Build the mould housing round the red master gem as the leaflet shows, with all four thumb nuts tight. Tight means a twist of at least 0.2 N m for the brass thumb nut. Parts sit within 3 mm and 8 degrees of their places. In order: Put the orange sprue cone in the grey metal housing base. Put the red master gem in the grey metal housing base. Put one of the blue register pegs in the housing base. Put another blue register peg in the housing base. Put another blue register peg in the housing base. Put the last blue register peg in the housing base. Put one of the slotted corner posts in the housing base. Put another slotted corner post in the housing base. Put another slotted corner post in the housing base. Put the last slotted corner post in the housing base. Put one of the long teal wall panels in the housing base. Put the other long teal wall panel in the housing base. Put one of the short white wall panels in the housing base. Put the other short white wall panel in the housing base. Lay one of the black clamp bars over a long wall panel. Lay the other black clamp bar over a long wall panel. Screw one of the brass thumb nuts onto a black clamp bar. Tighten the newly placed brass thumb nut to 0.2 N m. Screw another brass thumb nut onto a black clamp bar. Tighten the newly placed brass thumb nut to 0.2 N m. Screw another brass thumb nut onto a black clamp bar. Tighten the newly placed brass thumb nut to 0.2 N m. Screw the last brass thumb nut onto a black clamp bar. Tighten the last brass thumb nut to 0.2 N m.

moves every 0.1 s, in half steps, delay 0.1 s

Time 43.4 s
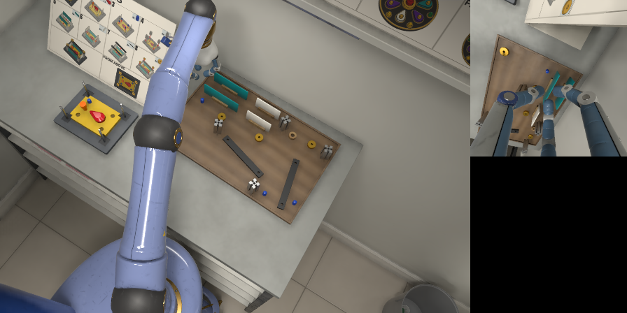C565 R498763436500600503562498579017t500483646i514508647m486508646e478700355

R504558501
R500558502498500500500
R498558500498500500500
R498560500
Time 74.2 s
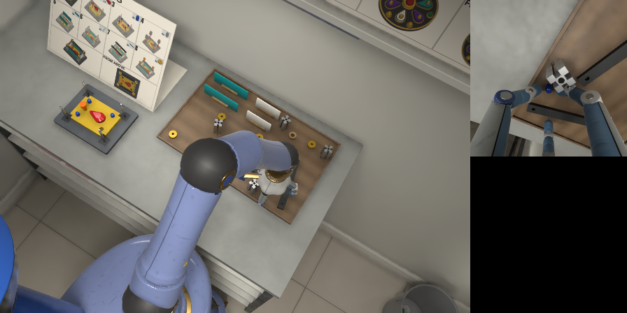C565 R548798360500600500552500585058t500479647i518510647m440535647e504674328

Rm498501500
Rm498501500
Rm498501500
Rt500503501i498498501m498501500
Rm498501500
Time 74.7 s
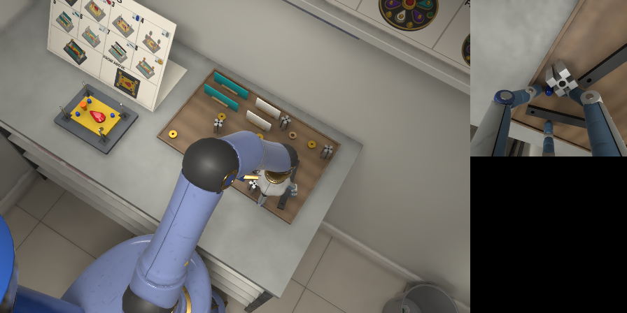C565 R548799360500600500552500585060t500479647i518510647m437536647e504675329

Rt500504500i498498500m498501499
Rt500506499i497498500m498502500
Ri496498500
Rt500503499i496498499m498501500
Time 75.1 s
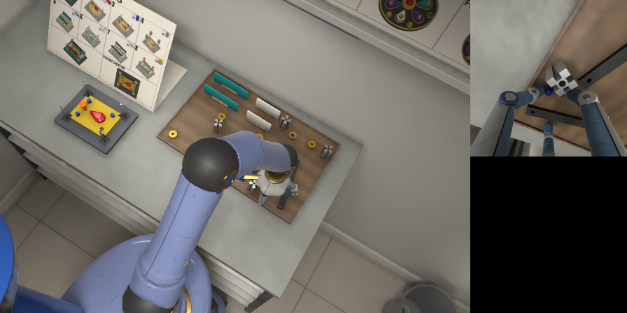C565 R548799360500600500552500585056t500485647i515508647m434538647e504675329

Ri497499499
Ri496498498
Rt500502499i495497498
Ri496496498
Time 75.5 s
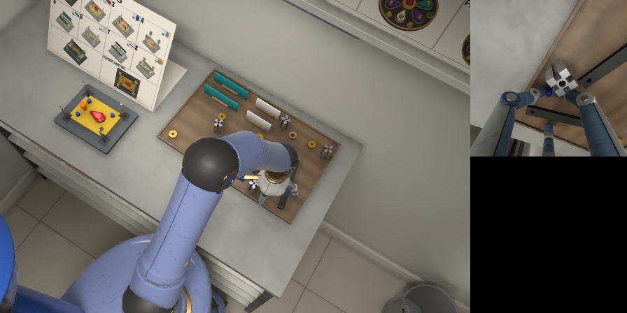C565 R548799360500600500552500585054t500486647i512508647m433539647e504675329

Rt500503499
Ri498495499
Ri499495499
R500498500
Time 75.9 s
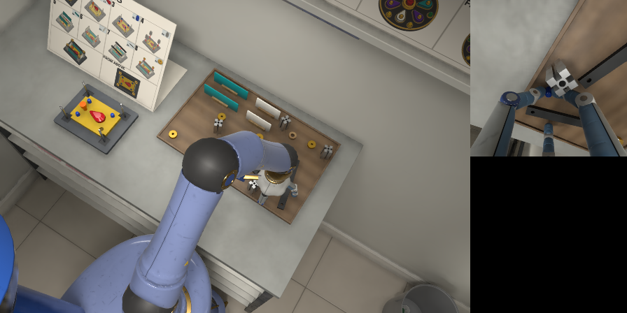C565 R548799360500600500552500585054t500486647i511507647m433539647e504675329

R500482500
R500464500
R500454500
R500450500
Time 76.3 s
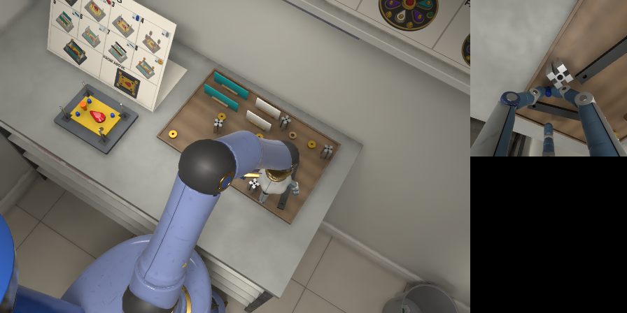C565 R548795360500600500552500585054t500486647i512506647m433539647e503673327

R496448501500498500500
R492450503500496500500e474480482
R478458509498492500500
R461468515498490500500
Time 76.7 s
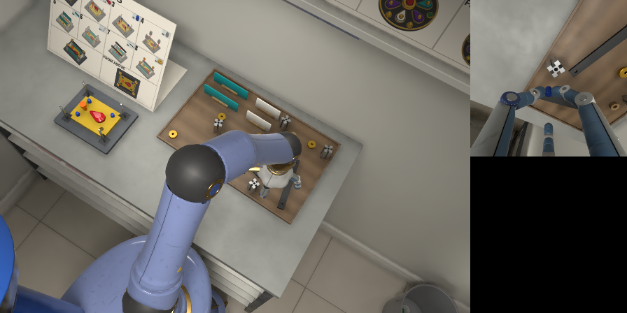C565 R547783360500600500550499587054t500486647i512506647m433539647e498668322

R444480520500486500500
R431490526500482502500
R416494532500478502500
R404494536500472500500
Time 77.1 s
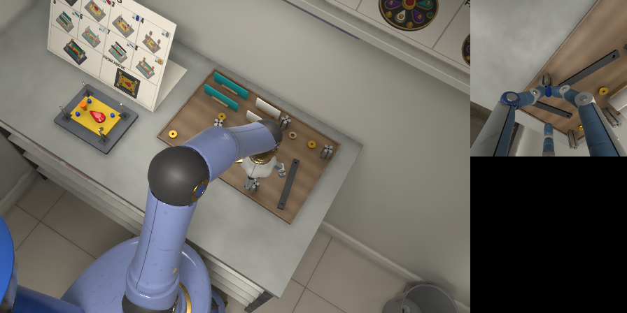C565 R533779365500600500539500592054t500486647i512506647m433539647e491665320

R400494536500468500500
R399494538500466502500
R401494538500464502500
R402494536500462500500
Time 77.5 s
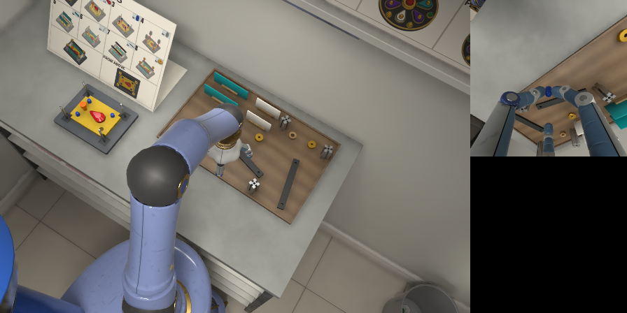C565 R511778374500600500515500599054t500486647i512506647m433539647e484663319

R400494536500462500500
R399494538500462502500
R402496536500460502500
R402494536500460502500
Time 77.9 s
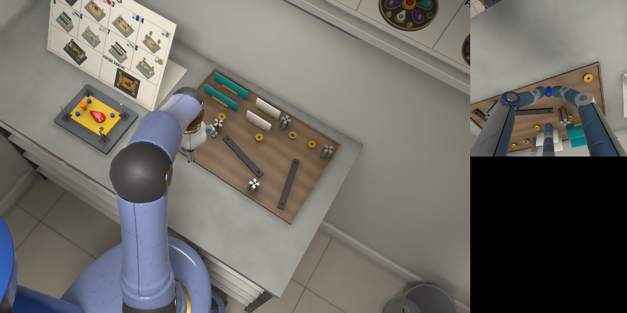C565 R492777382501600500489500599054t500486647i512506647m433539647e477664320

R399494538502460502500
R402494536500462502500e465514519
R401494538500462500500
R399494538502464500500
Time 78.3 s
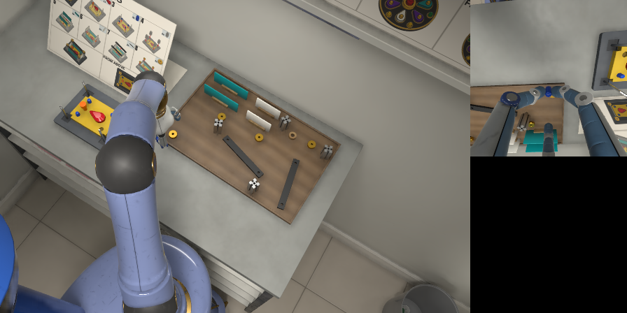C565 R468775391500600499457501590054t500486647i512506647m433539647e470666324

R400494536502466502500
R402494536502466502500
R402494536500468500500
R404494534500472500500
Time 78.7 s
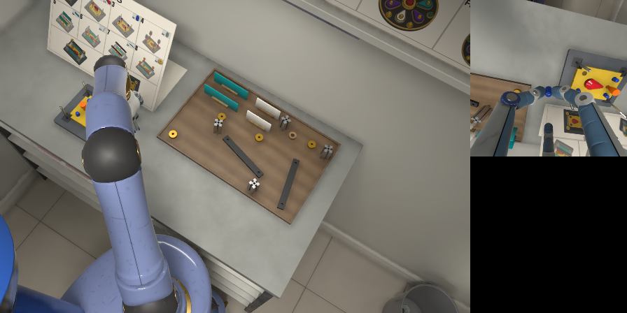C565 R446774400500600499434501575054t500486647i512506647m433539647e463672330

R419498530502480502500
R434502525502484502500
R447514518502486502500
R461528515502490500500
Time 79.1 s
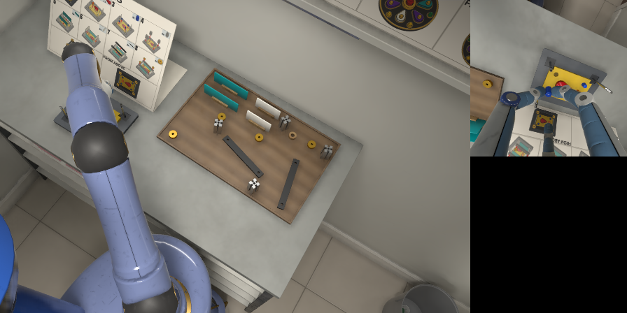C565 R429774407500600499423501564054t500486647i512506647m433539647e456679337

R478540509
R492548503
R498550500
R500550500
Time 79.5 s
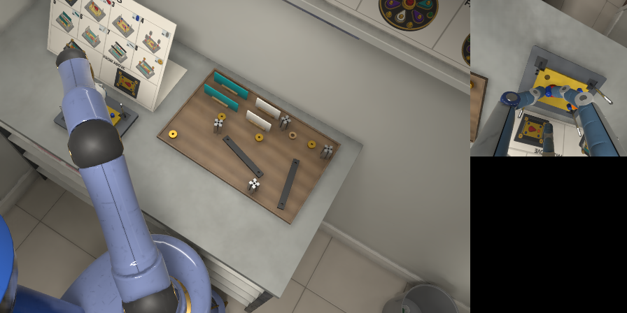C565 R425784409501600500421501562054t500486647i512506647m433539647e452685341

R500546500
R502536500
R502520500
hold
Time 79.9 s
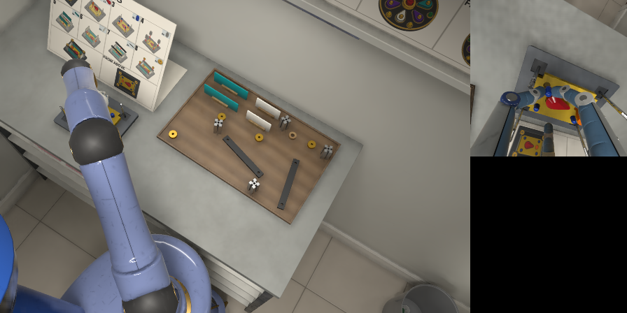C565 R425793409500600500421500562054t500486647i512506647m433539647e451689344

hold
hold
R503502496
R505506495
R505506497
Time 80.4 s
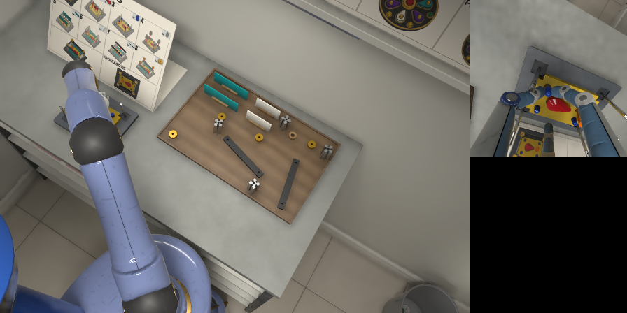C565 R425793408500600500421500562054t500486647i512506647m433539647e452689344

R502506500
R500508500
R500508500
hold
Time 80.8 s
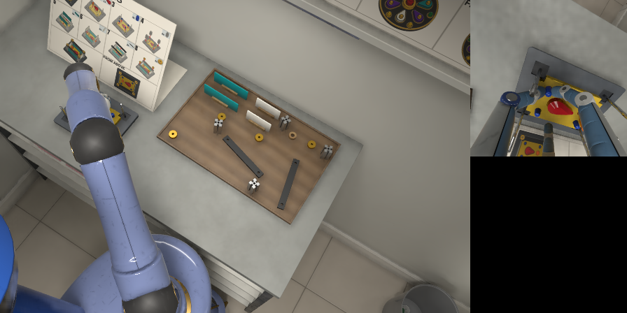C565 R425795408500600500421500562054t500486647i512506647m433539647e452690344

R500502500t500501500i500501500
Ri500501499
Rt500502499
Rt500497499i502502500
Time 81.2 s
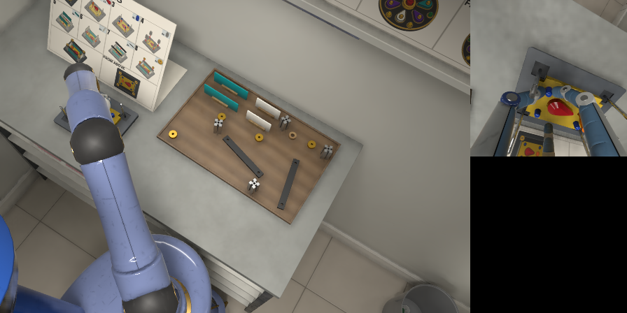C565 R425795408500600500421500562055t500486647i512508647m433539647e452690344

Rt500497499i503501500
Rt500497499i503501500
Rt500497500
Rt500494501i504501501
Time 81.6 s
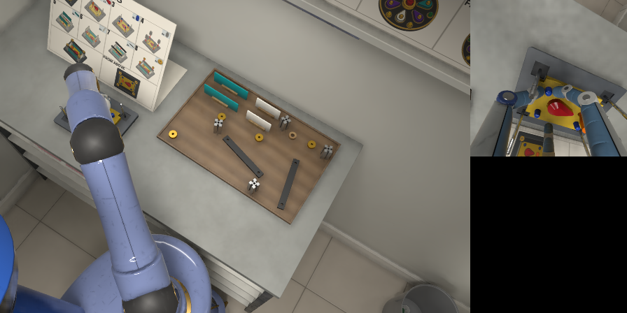C565 R425796408500600500421500562057t500483646i514508646m433539647e451690344

Rt500495501i505501501
Rt500494502i506502502
Rt500494502i506503502
Rt500495502i504503502
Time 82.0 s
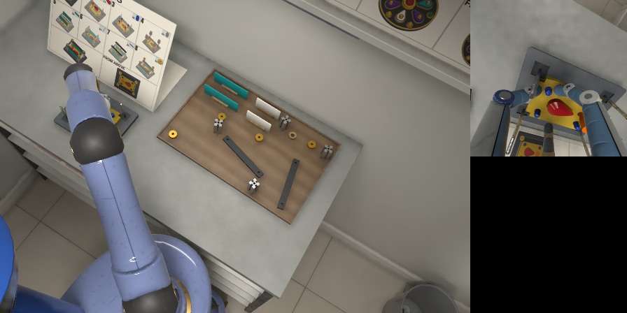C565 R425796408500600500421500562063t500478647i518509647m433539647e451690344

Ri502503502
Rt500499501i499502501
Rt500502500i497502500
hold
R502500500t500503499
R500482500t500503499
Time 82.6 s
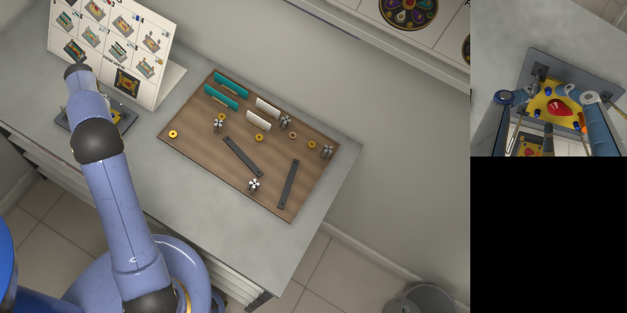C565 R425795408500600500421500562065t500477648i517511647m433539647e452690344

R500462500t500504498
R500446500t500502499
R502438500t500500499
R504438501t500499500
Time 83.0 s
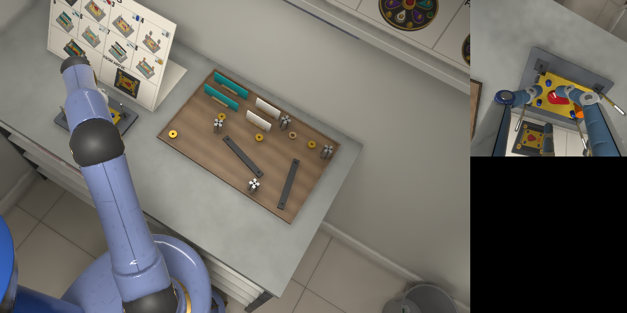C565 R425786408500600500421500562062t500480646i516512647m433539647e453687342

R510444499500500500500
R527456498
R545470495
R568486494e525476483
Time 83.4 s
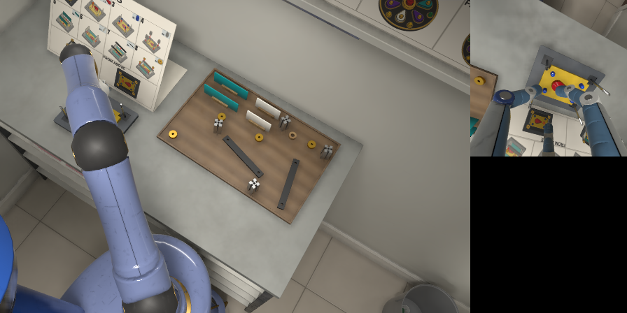C565 R429775408500600501421500562063t500479646i516512647m433539647e455681338

R584496494500502498500
R596502494
R606504491
R611504490500500498500
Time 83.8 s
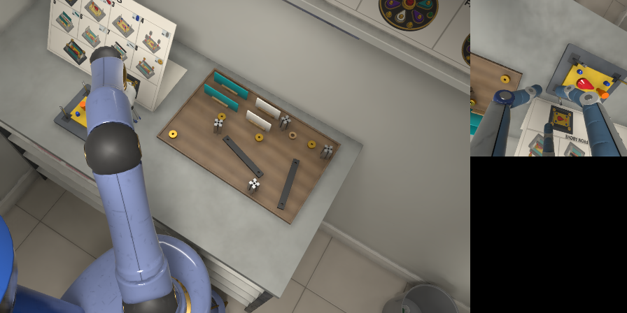C565 R446775406501600501422500562063t500479646i516512647m433539647e463676335

R609502490
R608502492
R610502492500502498500
R610504492
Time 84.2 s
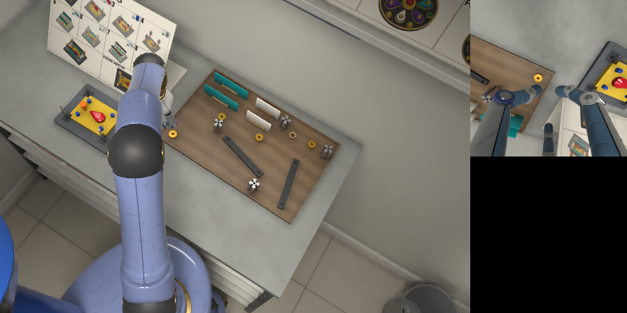C565 R473775403501600501422500563063t500479646i516512647m433539647e473672332

R609504490
R608504492502500498500
R610502492
R611502490500502498500
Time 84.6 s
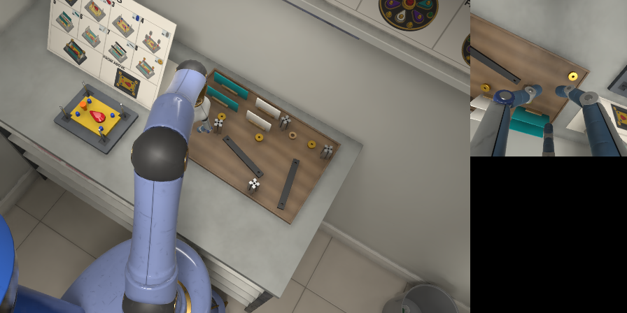C565 R494776401501600502422500563063t500479646i516512647m433539647e483671331

R609504490501502496500
R609504490
R611504490502502498500
R610502492e542516506
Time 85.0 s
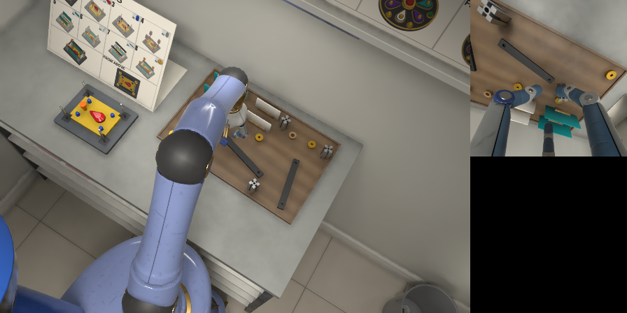C565 R522777398503600503423500564063t500479646i516512647m433539647e493673331

R610504492
R608504492
R609504490501502496500
R609502490
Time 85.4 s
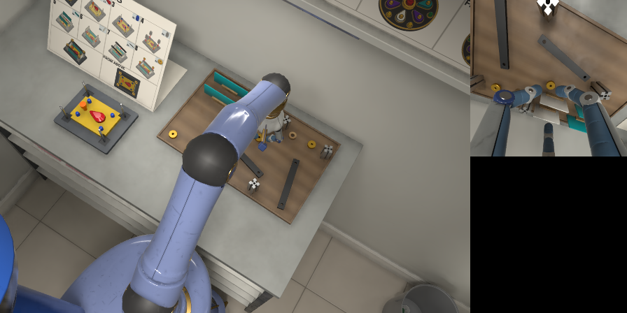C565 R546778396503600503423500564063t500479646i516512647m433539647e504678332

R609502490502500498500
R611504490502500498500
R611504490
R606504491502502498500
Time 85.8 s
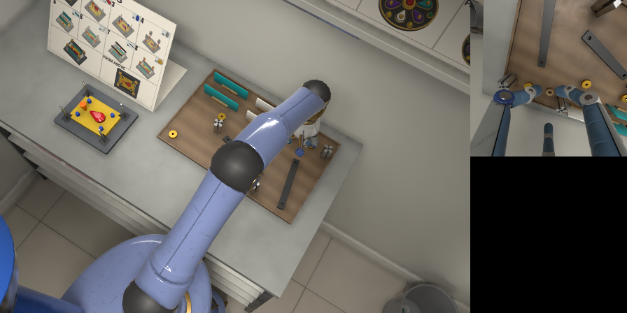C565 R570779393504600504424501565063t500479646i516512647m433539647e517686333

R600504493
R582506492
R557508494
R535516497
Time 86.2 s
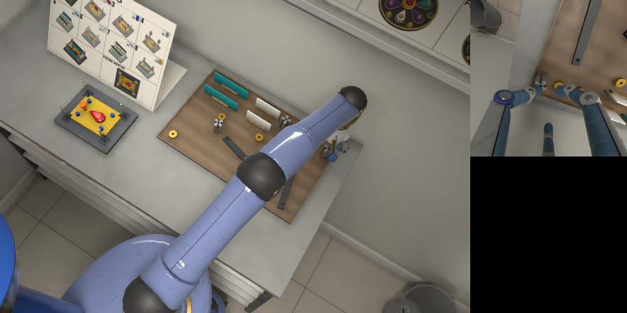C565 R590780391504600504424500565063t500479646i516512647m433539647e529700333

R520524499
R510516501
R502504500500500498500
hold
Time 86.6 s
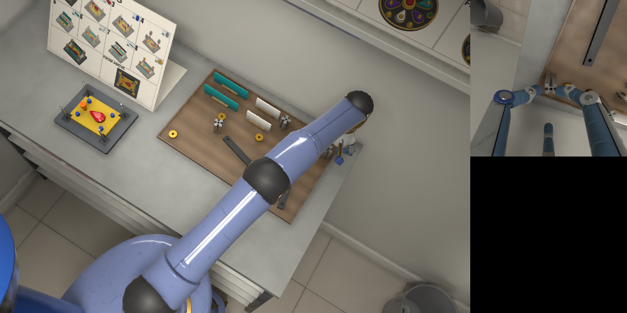C565 R594783391504600505424500565063t500479646i516512647m433539647e533706334

hold
R500502500t500493500i508502499m502499499
Rm507496499
R498502500m510495499
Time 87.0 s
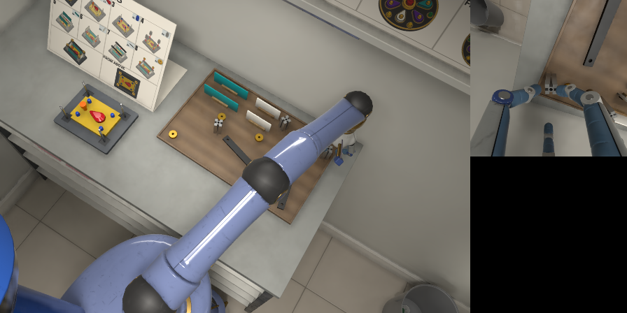C565 R594784391505600505424501565066t500476646i519513647m434538647e532705334

R498502502m511494500
R500502502m511494500
R500504500m511493500
Rm511494500
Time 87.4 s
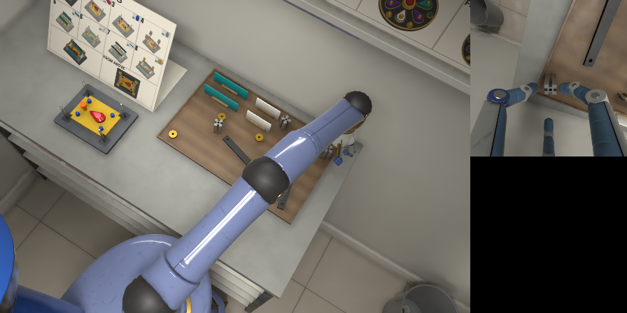C565 R594784391505600505424501565062t500472646i524514646m446531646e532706334

R498502500m511494500
R498504500m511494500
Rm511494500
R500502502m510494500
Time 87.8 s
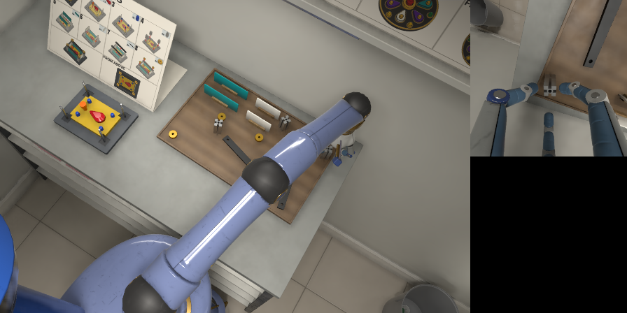C565 R594785391505600505424501565052t500472646i524514646m459524646e532706334

R500502502m510494500
R500504500m510494500
R500504500500500502500t500502500i498498500m501499500
R498504500t500506499i493496498m503498499
